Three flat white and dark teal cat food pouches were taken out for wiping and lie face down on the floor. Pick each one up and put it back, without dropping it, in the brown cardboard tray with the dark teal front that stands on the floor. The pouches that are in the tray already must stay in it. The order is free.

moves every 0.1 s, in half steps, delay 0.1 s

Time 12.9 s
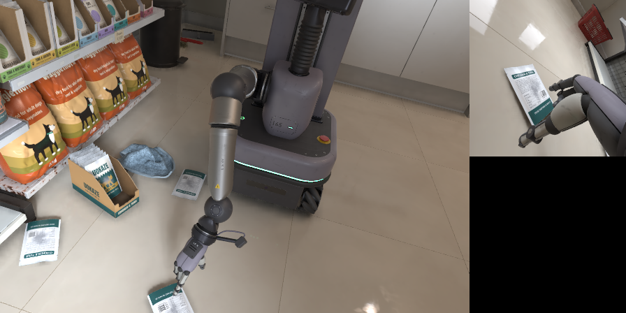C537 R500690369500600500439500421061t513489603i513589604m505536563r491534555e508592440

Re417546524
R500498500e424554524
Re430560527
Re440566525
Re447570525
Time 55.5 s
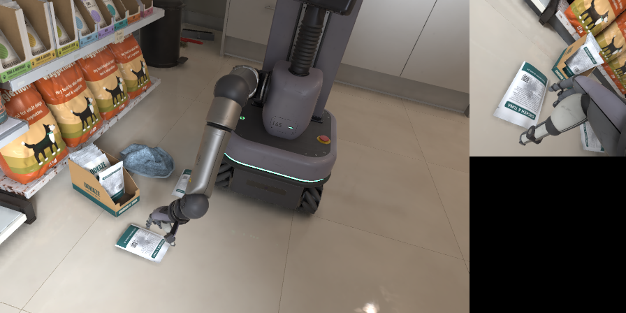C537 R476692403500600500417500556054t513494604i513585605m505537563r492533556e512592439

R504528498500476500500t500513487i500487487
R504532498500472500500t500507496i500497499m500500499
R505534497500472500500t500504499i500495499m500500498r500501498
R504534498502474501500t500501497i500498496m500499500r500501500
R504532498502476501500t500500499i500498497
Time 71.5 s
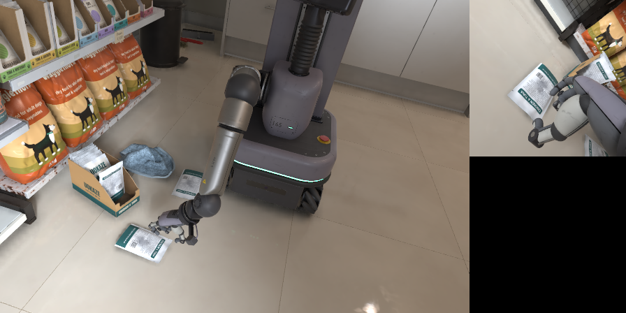C537 R481693401500600500405500530031t513510591i513569591m506537563r492534555e519590438

R493516502
R487534502
R479556506
R478566507e478556489
R481564507e479556490
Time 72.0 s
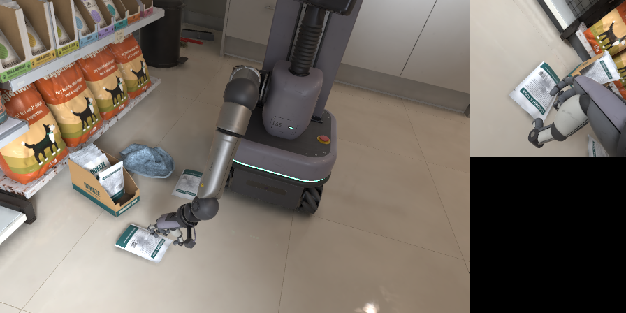C537 R480698402500600500405500530031t513510591i513569591m506537563r492534555e518594437

R485554505498500499500e485546493
R492538503e492536494
R496524502
hold
hold
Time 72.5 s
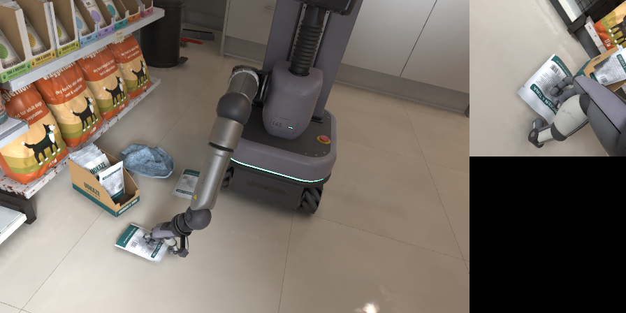C537 R477709403500600500405500530031t513510591i513569591m506537563r492534555e515603436

Ri499500501
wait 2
Ri499502502
Rt500504500i500496501
hold
Rt501506500i501495501
R503504500i501495501
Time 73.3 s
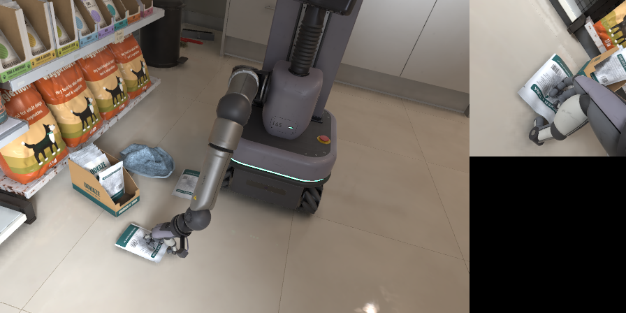C537 R477709403500600500405500531026t513513591i513566591m506537563r492534555e515603436

hold
Ri500501500
Rt500501499
Rt500502499
Rt500503500
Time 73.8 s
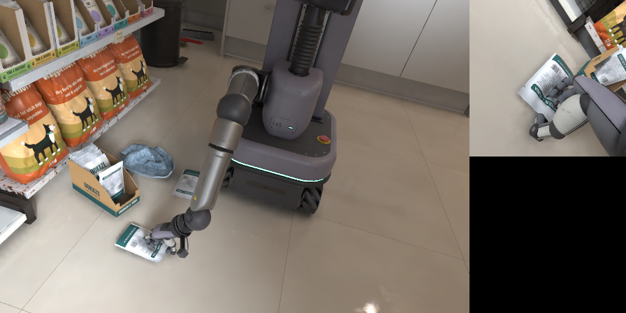C537 R477709403500600500405500530021t514517590i514565590m506537563r492534555e515603436

Rt501504500
hold
hold
Rt500502500i500500501
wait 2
Rt500498500i500499501
Rt500501499i500496500m500500498r500500499
Rt500504499i501494500m500500497r500500497
Rt500505498i501494499
R502500501t500505499i500495500m500500497
Ri500496500r500500498
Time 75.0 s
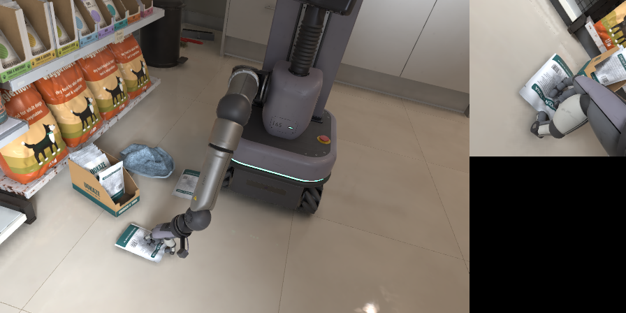C537 R477709403500600500405500530016t514521590i514562590m506537560r492534553e515603436

R500498500t500504500m500500497r500500498
R500496500t501504499i500497500r500500498
Rt501504499i500497500m500500497r500500498
R499496502t501504499r500500498
R499496502t500504500i500496500m500500498r500501498
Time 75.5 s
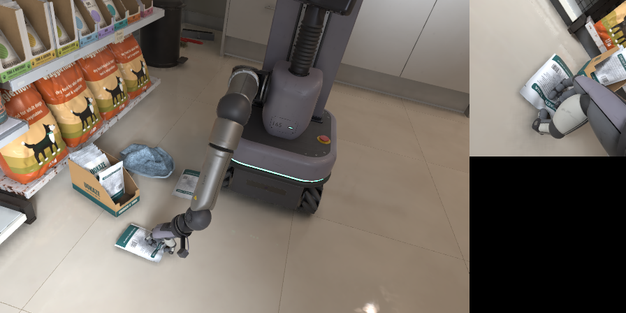C537 R477709403500600500405500530010t514525589i514558590m506537556r492534550e515603436

R500494500t500504499m500500498r500501498
R500494500t500504499
R500494500t501505499i501496499m500501498r500501499
hold
R500496500i501496499r500501499
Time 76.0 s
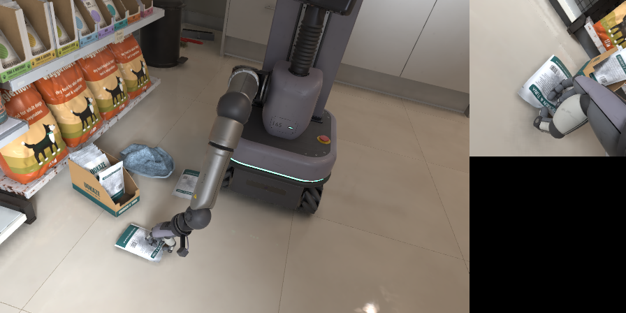C537 R477707403500600500405500530005t515529589i515556590m506538553r492535548e515602436

R502496501t500503500
R503496500i500496499
R500496500t500502500
R500494500t500502500i500497500
Rt500500502i500498502m500499510r500498509
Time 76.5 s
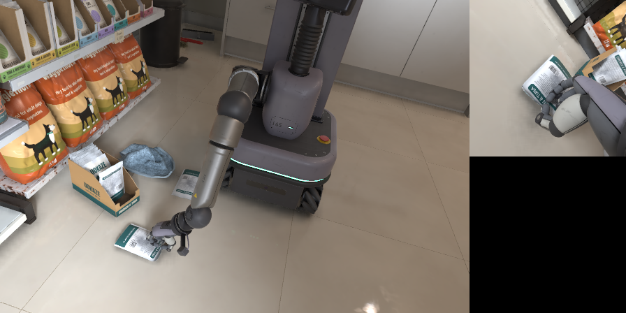C537 R477707403500600500405501530000t515532588i515551589m506538552r492536547e516601436

Rt500500503
Rt499501503i500497502
Rt499502502i500496501
Rt499487500i499508500
R500498500t499475499i498518499
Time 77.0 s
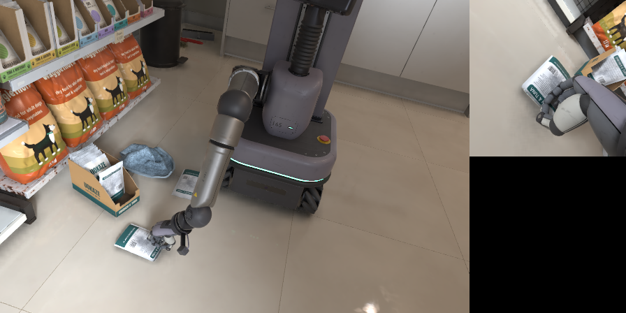C537 R477706403500600500405501530000t514534590i515548592m506537562r492534556e516600436

R499496502t498469498i498518500
Rt498481499i498513500
R497492500t499495500
R500492500t500502499
R500490500t501504500
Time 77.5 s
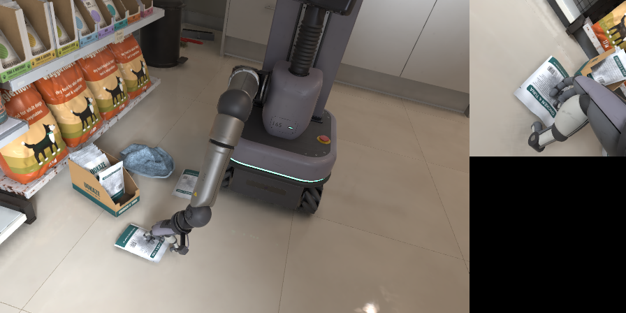C537 R477706403500600500405501530034t512506591i513568592m506537562r492534556e516600436

R500490500
Rt500501500
R497492500
R497492500
R497490500
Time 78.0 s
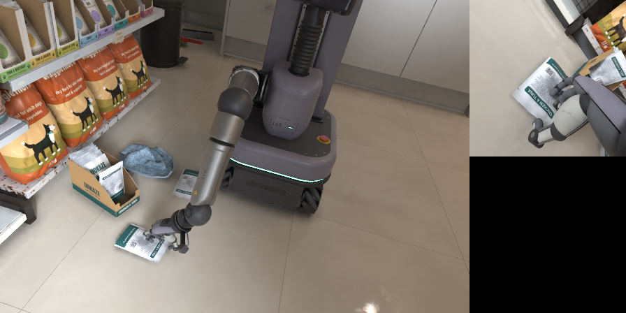C537 R477704403501600500405501530031t513509591i513569592m506537562r492534556e516599436

R500492500
R500494500
R500496500502500501500
R500498500
hold
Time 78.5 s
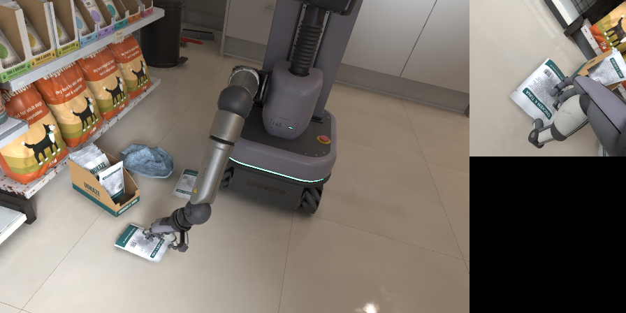C537 R476703403500600500405500530031t513509591i513569592m506537562r492534556e515598437

hold
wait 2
R500506500
R500514500
R498524499
R498528499
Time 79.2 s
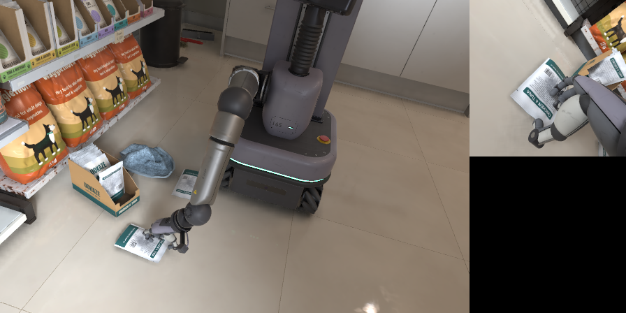C537 R476704403500600500405500530031t513509591i513569592m506537562r492534556e516599436

R498526499
R500518500
hold
Ri500501500
hold
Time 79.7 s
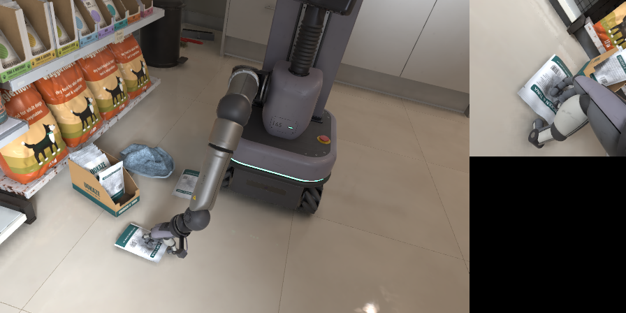C537 R476709403500600500405499530031t513509591i513569591m506537562r492534556e516603436

R500504500498500499500
Ri500501501
Ri500502501
hold
Rt501500500
Rt501504500i500496501
hold
Ri501495501
Rt501505500i501495501
hold
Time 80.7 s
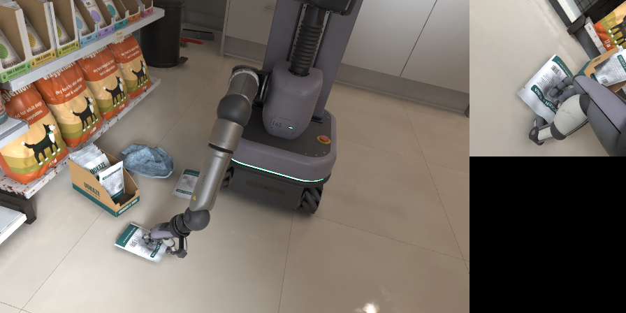C537 R476709403499600500405499530026t513513591i513566591m506537562r492534556e516603436

Ri500495500
Ri499500500
Rt500502499
Rt500503499
Ri500501501
R502502501t501504500
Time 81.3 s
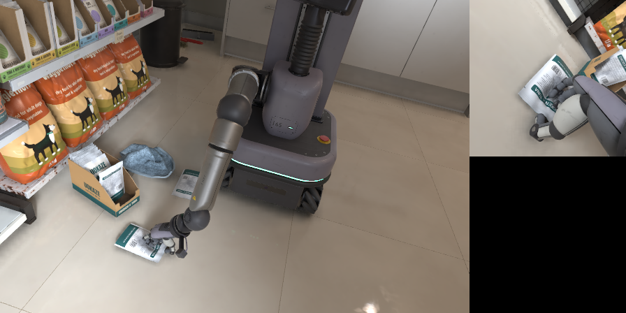C537 R476709403500600500405500530020t513517590i514564591m506537562r492534556e516603436

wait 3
Rt500503500
Rt500501500
Rt500500499i500497500r500500499
Rt500503498i500495499m500500497r500500497
Rt500505499i501493499
hold
Rt500505499i500496500m500500497r500500498
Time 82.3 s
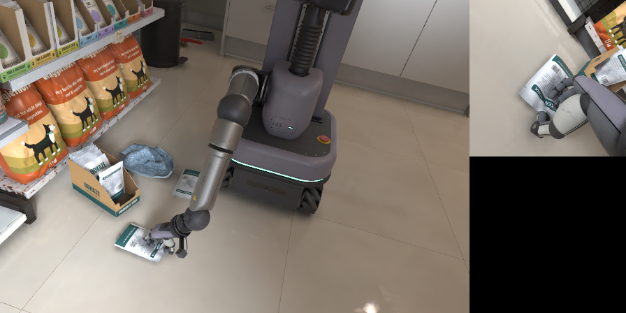C537 R476709403500600500405500530015t514521590i514559590m506537560r492534553e516603436

R500500500t500505499i500497500r500500498
R500498500t501505499i500497500m500500497r500500498
Rt501505499m500500497r500500498
R500498503i501496499r500500498
Rt501504499m500500498r500500498
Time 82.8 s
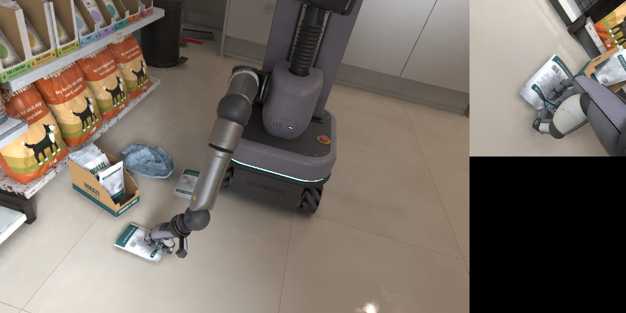C537 R476709403500600500405500530008t514526589i515556590m506537555r492534550e516603436

R500496500t501504499i501496499m500500498r500501498
hold
Rt501503500i500496500m500501499r500501499
R500498500t501503500r500501499
hold
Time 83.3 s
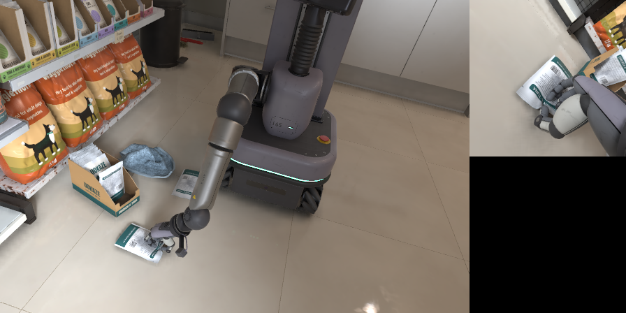C537 R476708403500600500405500530004t515529589i515554590m506538553r492536548e515603436

R502498501t501503500i501496499
Rt501504499
Ri501495499
hold
R501500498t500502500i500496499
Rt500502500i500497499
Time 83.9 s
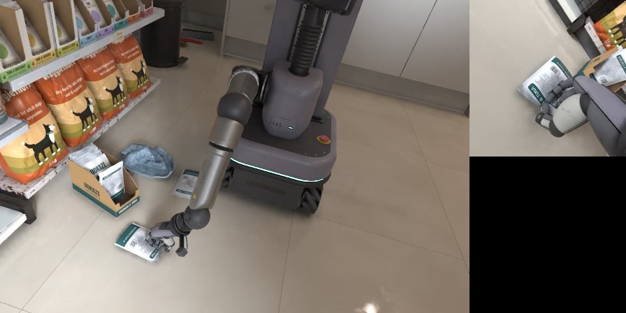C537 R476708403500600500405500530000t515533587i516549590m506538553r492536547e516602436

Rt500503500
Ri500498500
Ri500498500
Rt501503500i501497499
hold
Ri501496498
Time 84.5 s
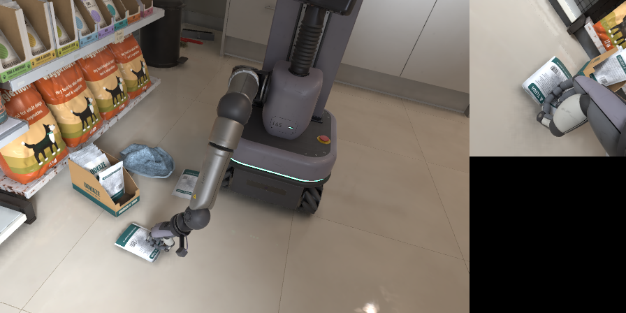C537 R476708403500600500405500530000t515535588i516548590m506538553r492536547e516602436

Rt500503500
hold
hold
hold
hold
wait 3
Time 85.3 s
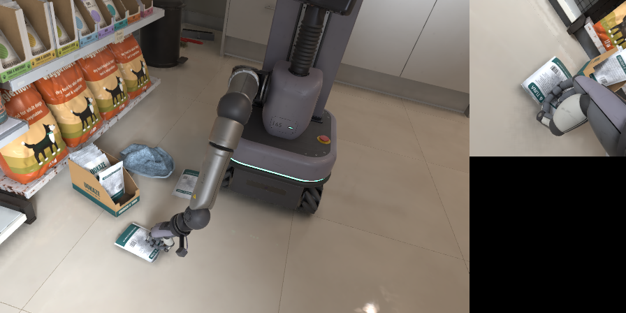C537 R476708403500600500405500530000t515535588i516548591m506538553r492536547e516602436

Rt500503499
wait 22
R500498500
R500494500
R500492500
R500490500
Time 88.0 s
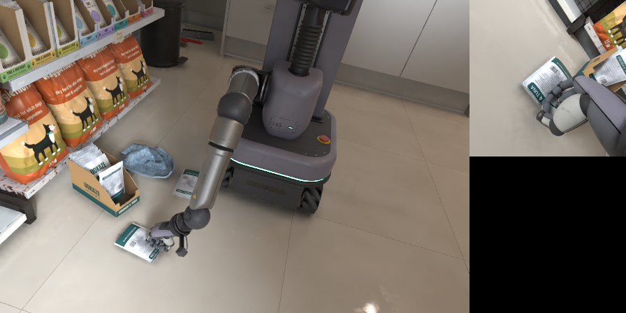C537 R476707403500600500405500530000t515536588i516549591m506538553r492536547e516602436

R500490500
R500490500
R500492500
hold
hold
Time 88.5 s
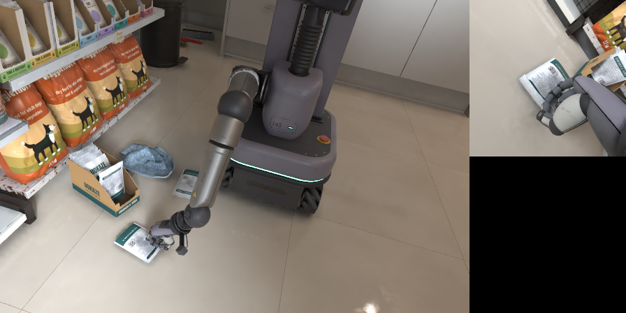C537 R476706403500600500405500530000t516536588i516549591m506538553r492536547e516601436

Ri501495497
hold
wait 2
Rt499501501i500496498
Rt499492503i499504499m500499503r500499503
Rt498482503i498514500m500500505r500498507
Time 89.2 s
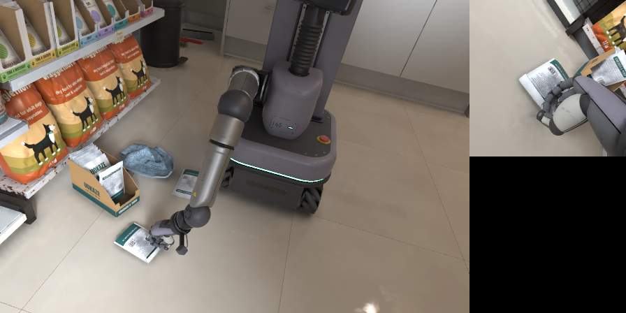C537 R476706403500600500405500530000t516536588i516549591m506538553r492536547e516600436

Rt497478503i497519501m500498507r500499506
Rm500499507r500500505
Rt499490500i499507500r500500503
Rt500496499
hold
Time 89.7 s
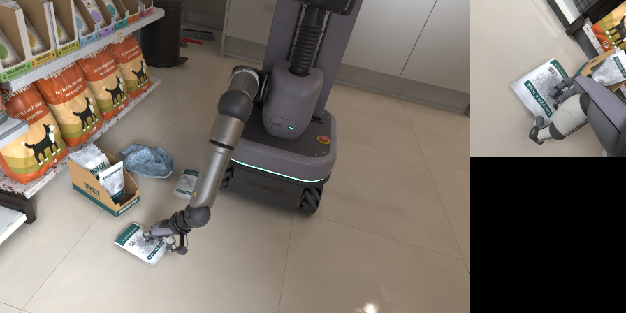C537 R476706403500600500405500530027t513512591i513567592m506536562r492534555e516600436

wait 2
R500496500
R501494498
R503492500
R503490500
R504486498
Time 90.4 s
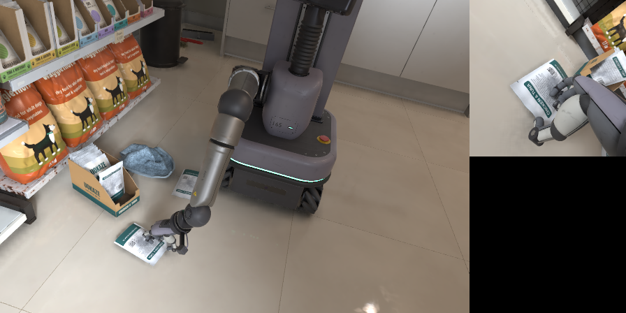C537 R476705403500600500405500530028t513512591i513567592m506536562r492534556e516600436

R506482500
R507480498
R507480498
R505482497
R504486498
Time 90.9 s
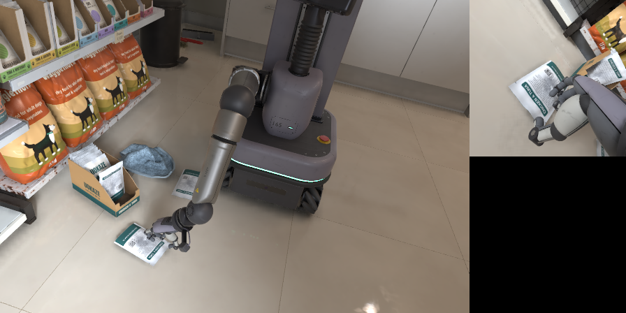C537 R478702402500600500405500530028t513512591i513567592m506536563r492534556e517597437

R503488500
hold
hold
hold
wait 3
R494506495500508500500
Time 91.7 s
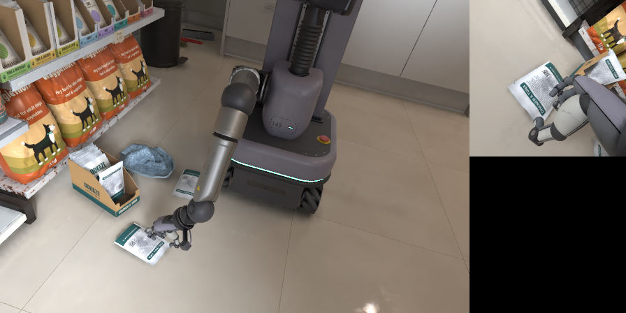C537 R478700402500600500405500530028t513512591i513567592m506536563r492534556e517596437

R488516490500514500500
R483528486500520500500
R480532483502522501500
R483532486500518500500
R489530491499512502500
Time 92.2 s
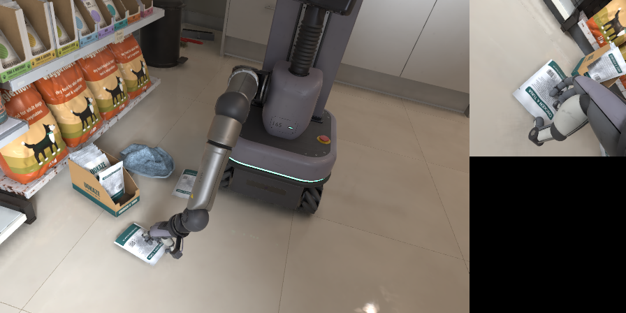C537 R475705400500600500409500541028t513512591i513567592m506536563r492534556e514602436

R495522496499506502500
R498516499
R498508499
hold
hold
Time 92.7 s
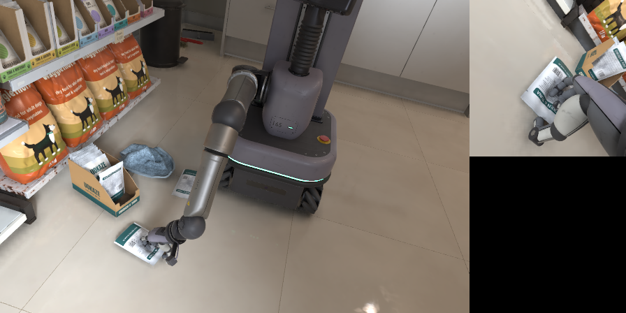C537 R474709399499600500410499544027t513512591i513566591m506536563r492534556e513608436

hold
hold
Ri500502501
hold
Ri500503502
Ri499503502
hold
Ri499504502
hold
hold
hold
Ri499504501
Ri499505501
hold
hold
hold
R500504503
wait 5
Ri499504502
hold
hold
hold
hold
Ri500502502
Rt501505500i501496501
Ri501495500
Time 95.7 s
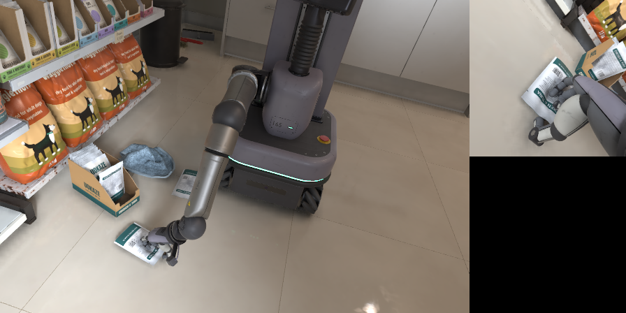C537 R474709399499600500410499544027t513512591i513566591m506536563r492534556e513608436

Ri500495500
Rt500502500i500495500
hold
Rt500499500i501496501
Rt500497500i501496501
Ri501496501
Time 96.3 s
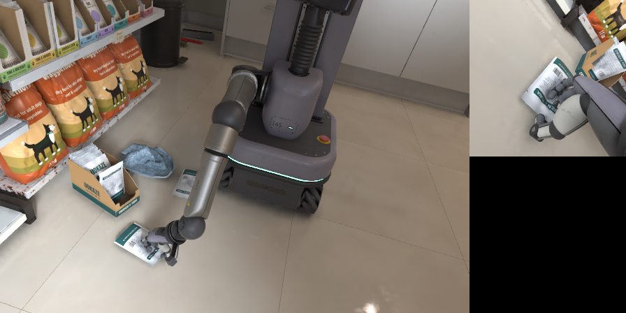C537 R474709399499600500410499544019t514516591i514559591m506536563r492534556e513609436

hold
Rt500504499i500499499m500500499r500500499
Rt500507499i500496499m500500498r500500498
Rt500508498i500494498m500500497
Rt501507498r500500498
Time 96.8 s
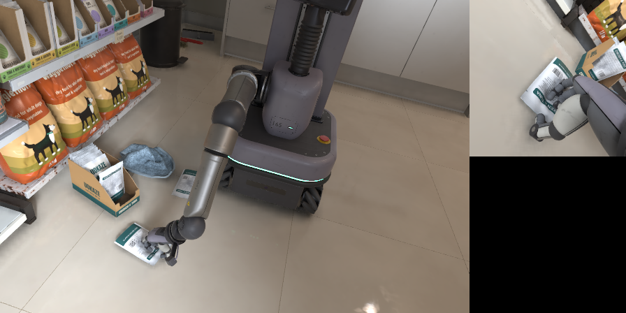C537 R474709399499600500410499544017t514517590i515556591m506536561r492534554e513609436

R503502503t501506499i501494499m500500497r500500498
Rt501505499r500500498
R502498501t500504500i500496500m500500497r500500498
R500496500t500504499i500496499r500500498
Rt500505499i500496499m500500497r500500498e493496502
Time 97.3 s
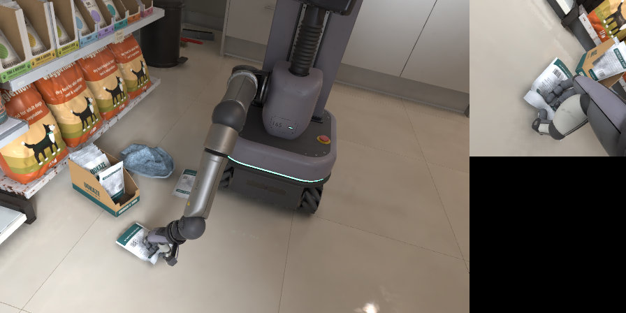C537 R474709399499600500410499544006t514525589i515550590m506536557r492534551e513608436

R500496500i501495499r500500498
R500496500t501504499m500500498r500500498
R500496500t501504499i501496500m500501498r500501498
R500494500i500496500
Rt500504499r500501499
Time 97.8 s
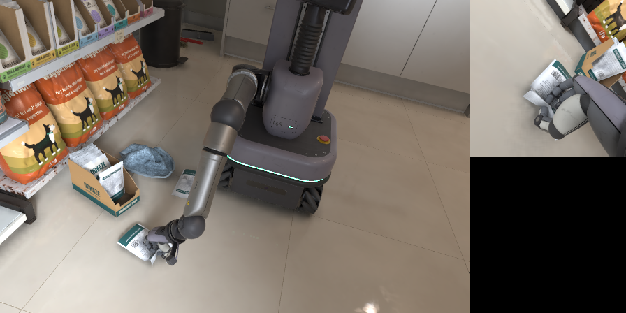C537 R474708399499600500410499544000t515529589i516545589m506537554r492535548e512608436

Rt500504499i500496499r500501499
R500496500t500504499
R500494500i501496499
Rt500504499i501495499
R500494500
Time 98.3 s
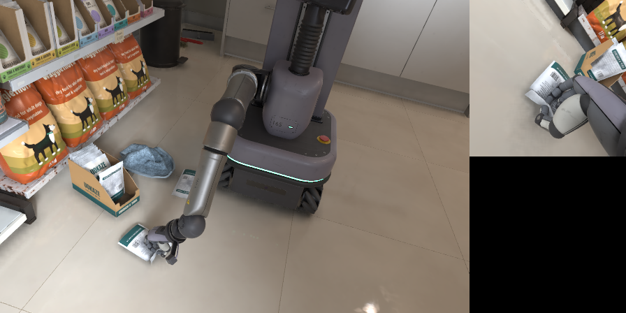C537 R474707399499600500410500544000t515530589i516544591m506537553r492536547e512607436

Rt501506498i501495498
R500494500i501494497
Rt501507497
hold
hold
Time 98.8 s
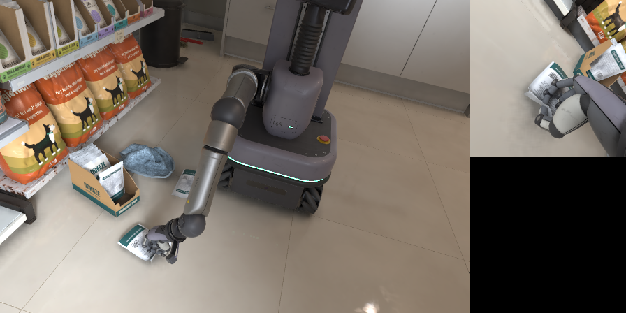C537 R474707399499600500410500544000t515530591i519543591m506537553r492536547e512606436

hold
hold
hold
hold
Rt501507497
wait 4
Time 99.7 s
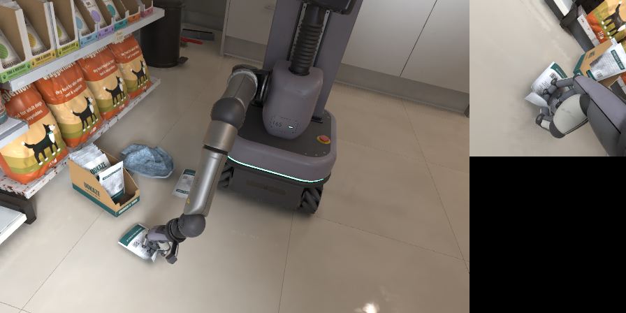C537 R474707399500600500410500544000t514531590i520543591m506537553r492536547e512606436

hold
hold
hold
hold
hold
hold
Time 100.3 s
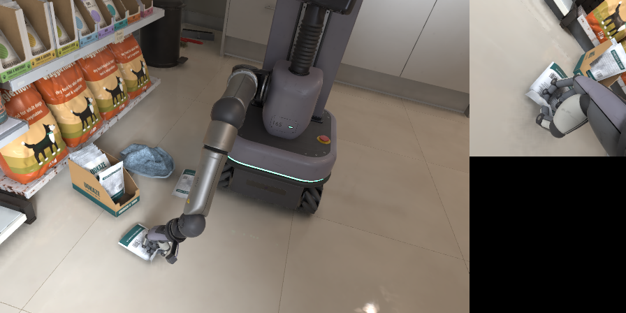C537 R474707399499600500410500544000t514531590i520543592m506537553r492536547e512606436

hold
hold
hold
hold
hold
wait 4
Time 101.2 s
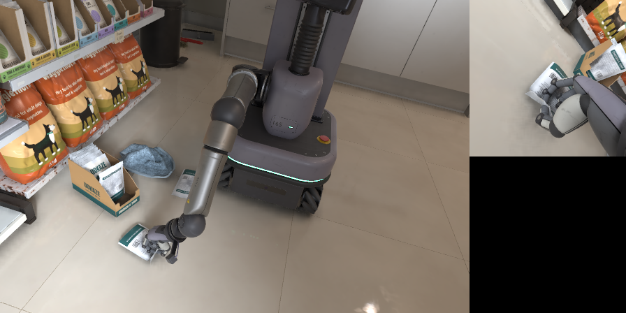C537 R474707399499600500410500544000t515532589i520543592m506537553r492536547e512606436

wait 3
R500494500
R499488502
R495474503i497494496
R490464505t501505498
R481448510
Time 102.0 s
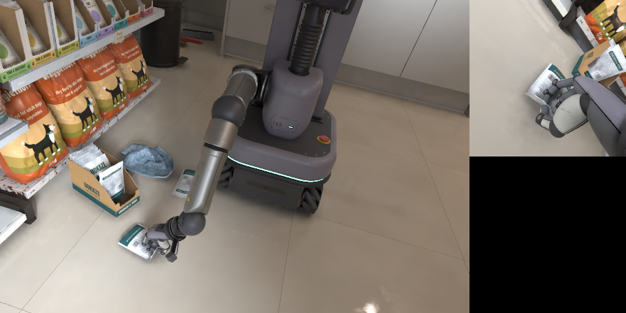C537 R474705399499600500410500544000t514532590i518544593m506537553r492536547e512605436

R471438515t501505498
R459430520
R450428525e471438525
R439434532
R430440535
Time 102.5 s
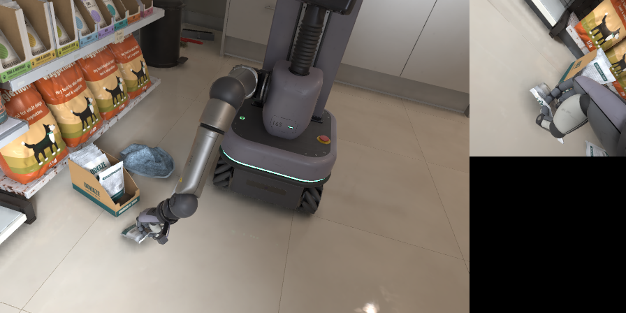C537 R466692403499600500410500544000t514531590i516544592m506537553r492536547e510594439

R430444535
R432446534
R439442532
R446436533
R458424537500502500500
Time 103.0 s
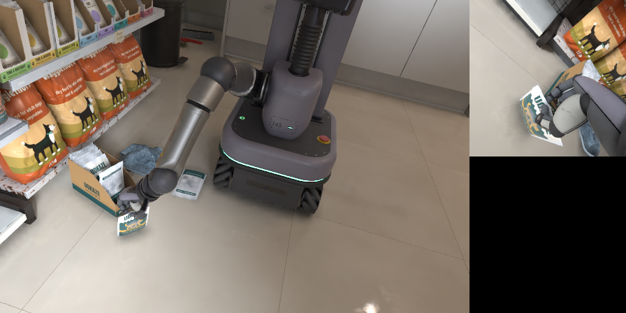C537 R452681410500600500410500544000t515531590i516544593m506537553r492536547e503584445

R464416545e483436548
R465412560500504500500e485428558
R465412572e487426565
R463414587502504501500e490428570
R461420595502504501500
